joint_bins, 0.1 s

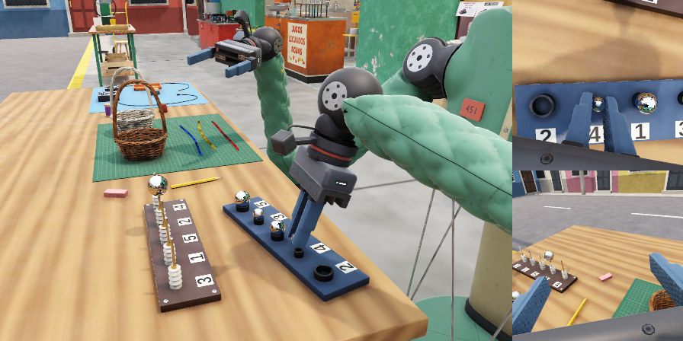R joints 28 29 14 137 -126 80 -5, 674 -340 230, 89 43 -15, 45 -88 16, 110. L joints 76 45 -67 121 -110 97 61, 715 138 47, 34 -6 -94, -17 -99 0, 14. Torso joints 445. Camera 1005 622 373, -39 -84 -37, -91 42 -1

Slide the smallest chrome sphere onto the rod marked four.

128 128 128 128 128 128 128 255 131 120 128 121 129 130 127 0 128
